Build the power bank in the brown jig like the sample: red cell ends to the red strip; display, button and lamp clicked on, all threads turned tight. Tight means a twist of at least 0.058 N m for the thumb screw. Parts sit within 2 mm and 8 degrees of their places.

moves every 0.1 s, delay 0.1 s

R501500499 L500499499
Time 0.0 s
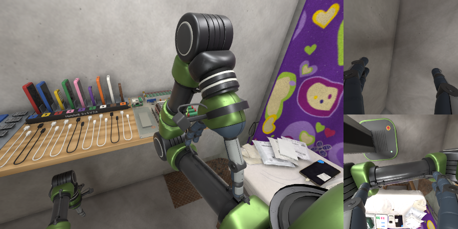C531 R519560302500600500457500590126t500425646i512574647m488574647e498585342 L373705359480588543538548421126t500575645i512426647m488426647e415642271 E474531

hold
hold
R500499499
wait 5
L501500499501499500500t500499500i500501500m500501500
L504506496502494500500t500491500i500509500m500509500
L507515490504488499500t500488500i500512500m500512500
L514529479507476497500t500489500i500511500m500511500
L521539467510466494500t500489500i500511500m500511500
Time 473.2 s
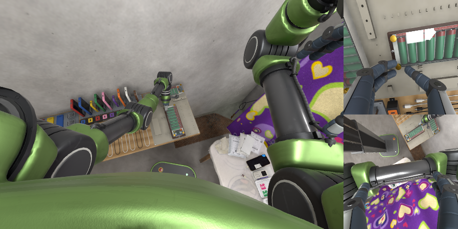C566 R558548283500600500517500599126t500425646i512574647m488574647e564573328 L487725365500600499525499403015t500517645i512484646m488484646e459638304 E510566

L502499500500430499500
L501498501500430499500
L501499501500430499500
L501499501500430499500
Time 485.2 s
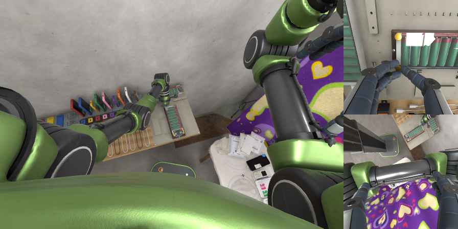C566 R558548283500600500517500599126t500425646i512574647m488574647e564573328 L487728365502600499512499401000t500508645i512487648m488494645e462635308 E510566

L499499498500522501500t500493496i500512495m500504498
L499499498501522501500
L500499498500522501500
L500499498500522501500
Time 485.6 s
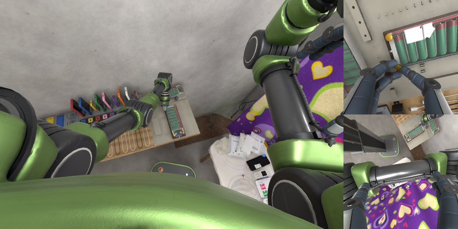C566 R558548283500600500517500599126t500425646i512574647m488574647e564573328 L486728365501600499487499401000t500508644i512484649m488497644e464634309 E510566

L501499497500522501500t500493497m500501500
L501500497500522500500
L501500497500519500500
L502500496500513500500
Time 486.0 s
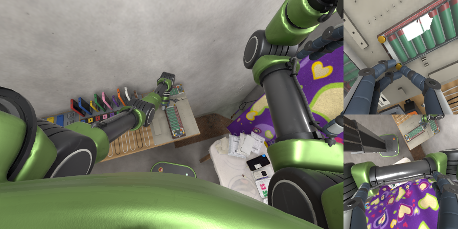C566 R558548283500600500517500599126t500425646i512574647m488574647e565573328 L486728365500600499464499407001t500508644i512481650m488497644e466633309 E510566

hold
hold
hold
L501498498500500500500
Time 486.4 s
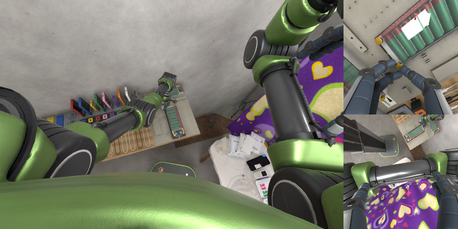C566 R558548283500600500517500599126t500425646i512574647m488574647e565573328 L486728365500600499457499410001t500507644i512481650m488497644e466633309 E510566

hold
hold
hold
hold
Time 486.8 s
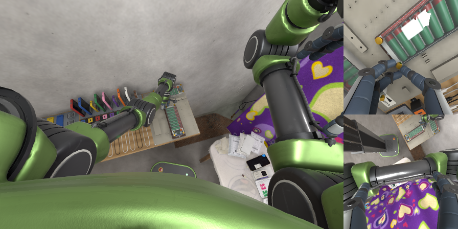C566 R558548283500600500517500599126t500425646i512574647m488574647e564573328 L485728366500600499458499409001t500507644i512481650m488497644e466633309 E510566

L501495497
L501492497
L501490497
L499491498t500498499i500507497m500499500
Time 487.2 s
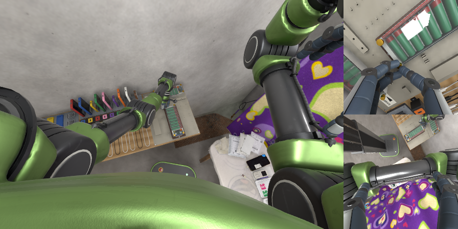C566 R558548283500600500517500599126t500425646i512574647m488574647e564573328 L486726365500600499457499410000t500504643i512492646m488496645e465634308 E510566

L498493499t500498500i500505498m500501500
Lt500497499i500503499m500502499
Li500504499m500503499
Lt500496498
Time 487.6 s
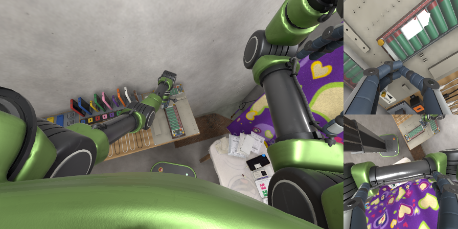C566 R558548283500600500517500599126t500425646i512574647m488574647e564573328 L485724366500600499457499410000t500504643i512495645m488495645e465635307 E510566

Lm500503499
Lt500499499i500502499m500501500
Lt500499500i500501500m500500501
Lt500505501i500496500m500496501
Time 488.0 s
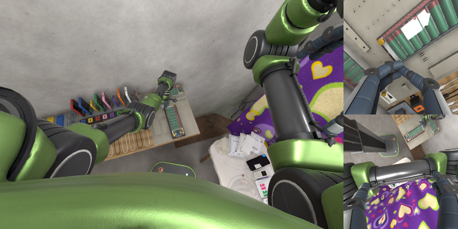C566 R558548283500600500517500599126t500425646i512574647m488574647e564573328 L485724366500600499457499410000t500505644i512495646m488495645e465635307 E510566

L500499498500494500500t500510502i500491501m500491501
L500499498500483500500t500511502i500490501m500490501
L501500497499468500500
L502502496499454500500
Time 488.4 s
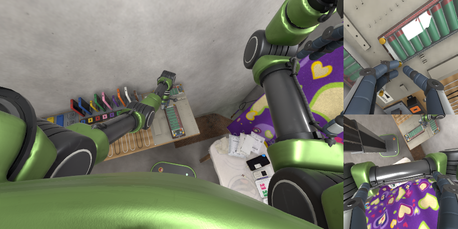C566 R558548283500600500517500599126t500425646i512574647m488574647e564573328 L486724366500600499473499404012t500515646i512486646m488486646e464635308 E510566

L503502495499443500500
L503501496500437500500
L503500497500433500500
L503499499500432500500
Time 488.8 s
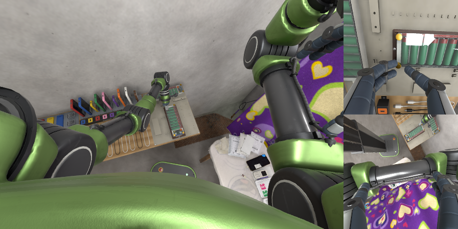C566 R558548283500600500517500599126t500425646i512574647m488574647e564573328 L487725365500600499550499413015t500516646i512485647m488485647e458639303 E510566

L503500500500432500500
L502502501500434500500
L501504501500441500500
L500505502501451500500
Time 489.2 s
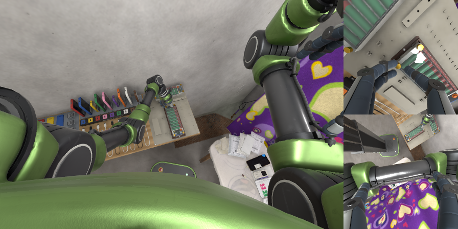C566 R558548283500600500517500599126t500425646i512574647m488574647e564573328 L488726366500600499593499463015t500516646i512485647m488485647e453646291 E510566

L500505501501466501500
L499503500501481501500
hold
hold
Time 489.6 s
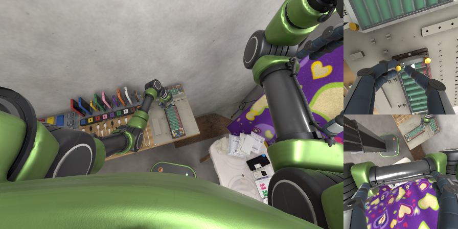C566 R558548283500600500517500599126t500425646i512574647m488574647e564573328 L488727366500600499600500493015t500516646i512485647m488485647e452648286 E510566

hold
hold
L500499499
hold
L501499500
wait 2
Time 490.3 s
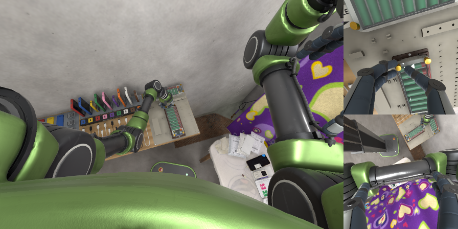C566 R558548283500600500517500599126t500425646i512574647m488574647e564573328 L488727366500600500600500493015t500516646i512485647m488485647e452648286 E510566

L500500499
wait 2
L498500498t500495500i500504500m500504500
L497501498500499499500t500494500i500505500m500505500
L498501498t500494500i500505500m500505500
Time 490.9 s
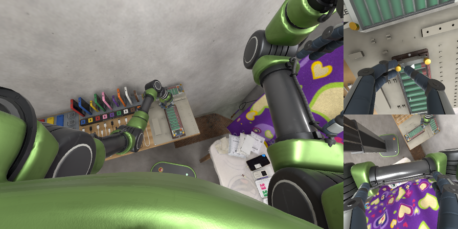C566 R558548283500600500517500599126t500425646i512574647m488574647e564573328 L488728366500600500600500493008t500513646i512487647m488487647e452648286 E510566

L500501498501500499500t500494500i500505500m500505500
L501500498500505500500t500499500i500501500m500505500
L501500498500512500500t500498499i500502499m500501499
L501499497500525499500t500495498i500505498m500503498
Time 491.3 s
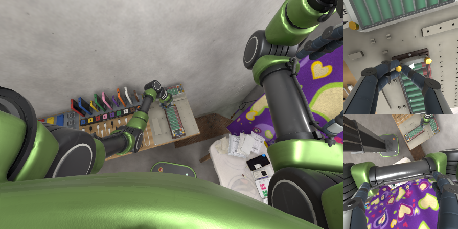C566 R558548283500600500517500599126t500425646i512574647m488574647e564573329 L488728366500600500599500489003t500510646i512489647m488491647e452648287 E510566

L500499497500537499500t500492496i500508497m500505497
L500498496499549499500t500491496m500506498
L499498496499558500500t500493497i500507497m500505498
L499498496499563500500
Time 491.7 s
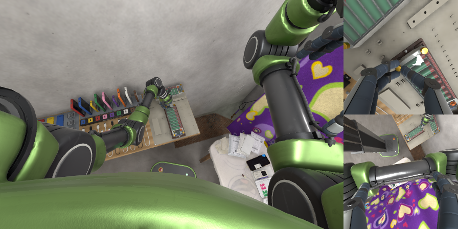C566 R558548283500600500517500599126t500425646i512574647m488574647e564573328 L487728365501600500575499434000t500508645i512489647m488492646e454644296 E510566

L498498496499565500500t500493497
L498498497499566500500i500508497m500504498
L497498498499566500500t500493497
L497498498499566500500
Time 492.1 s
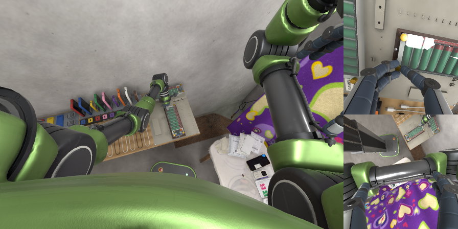C566 R558548283500600500517500599126t500425646i512574647m488574647e564573328 L486728365500600499508499400001t500508645i512486648m488494645e461636307 E510566

L497498498499566500500
L498499498499566500500
L498499499500567500500t500496498i500508497m500499500
L498499500500567501500t500496498i500509497m500500501
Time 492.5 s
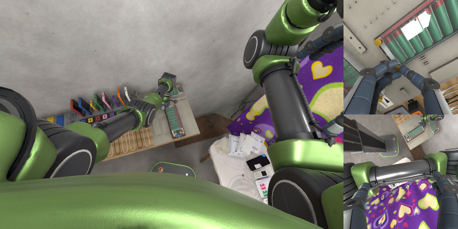C566 R558548283500600500517500599126t500425646i512574647m488574647e564573328 L486728365500600498444498417000t500506644i512487647m488496644e467634308 E510566

L498499501500567501500t500495498m500501500
L499499501500566501500t500494497i500510497
L499499501500566500500
L500499500501567500500
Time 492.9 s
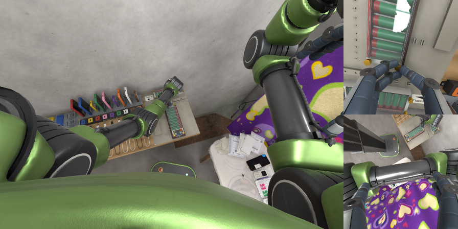C566 R558548283500600500517500599126t500425646i512574647m488574647e564573328 L485728366498600499402498480000t500506644i512487648m488496644e467640298 E510566

L500499500501567500500m500501500
L501499500501567500500
L501499501501567500500
L502499501502567500500
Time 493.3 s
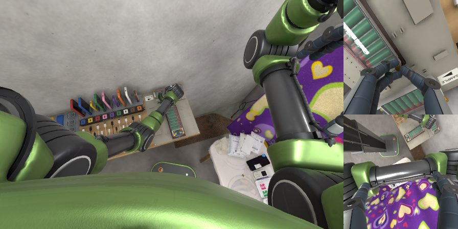C566 R558548283500600500517500599126t500425646i512574647m488574647e564573328 L485728367498600500422499563000t500507644i512488648m488497644e461647284 E510566

L502499501502567499500
L502499500501565499500
L502500499501561499500
L502500498500553499500
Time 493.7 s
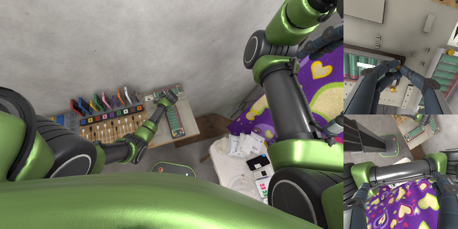C566 R558548283500600500517500599126t500425646i512574647m488574647e564573328 L486728368498600500485499599000t500507644i512488648m488498644e454651274 E510566

L501500498500543499500
L500500497500530499500
L500500497500520498500
hold
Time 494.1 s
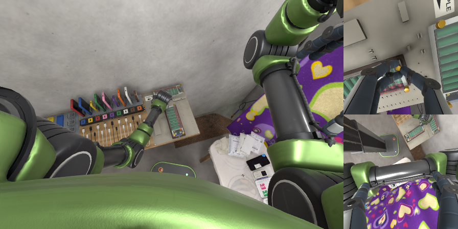C566 R558548283500600500517500599126t500425646i512574647m488574647e564573328 L487728367499600500520500598000t500507644i512488648m488498644e452652272 E510566

hold
L499500498500501499500
hold
hold
hold
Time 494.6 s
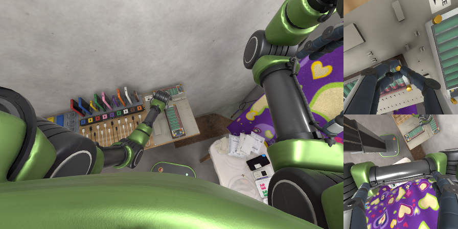C566 R558548283500600500517500599126t500425646i512574647m488574647e564573328 L487728368499600500523500597000t500507644i512488648m488498644e452652272 E510566

L499499499500500500500
hold
hold
hold
L499500498501499499500t500495498i500505498
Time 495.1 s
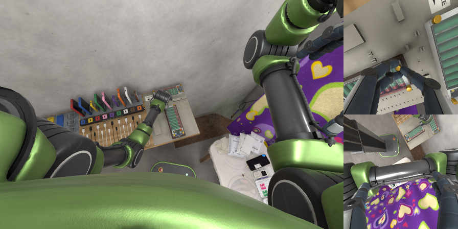C566 R558548283500600500517500599126t500425646i512574647m488574647e564573328 L487728368498600500523500597000t500507644i512488648m488498644e452652272 E510566

L498500498501498498500t500499500i500501500
L498498499501490498500t500501500i500499500m500499500
L498495499500479499500t500503500i500498500m500497500
L499494500498466500500t500503499i500496499m500495500
